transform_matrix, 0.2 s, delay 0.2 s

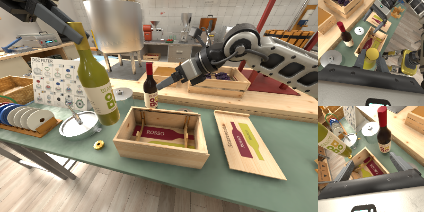R 477 -32 279, 40 66 -64, 80 -59 -11, 104. L 419 192 422, 10 -69 -71, -99 -15 1, 30. Base. Camera 126 2 450, 78 1 -63, 1 -100 0
right matrix: 0.446 0.800 0.401 0.477 0.467 -0.590 0.658 -0.032 0.764 -0.106 -0.637 0.279; gripper: 0.104
left matrix: 0.116 -0.988 0.103 0.419 -0.705 -0.155 -0.692 0.192 0.700 0.008 -0.714 0.422; gripper: 0.030
base: 0.000 0.000 0.000

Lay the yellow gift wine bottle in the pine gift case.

right matrix: 0.127 0.962 0.241 0.403 0.289 -0.269 0.919 -0.057 0.949 -0.047 -0.313 0.314
left matrix: 0.031 -0.999 0.029 0.383 -0.709 -0.042 -0.704 0.113 0.705 0.001 -0.709 0.446; gripper: 0.000
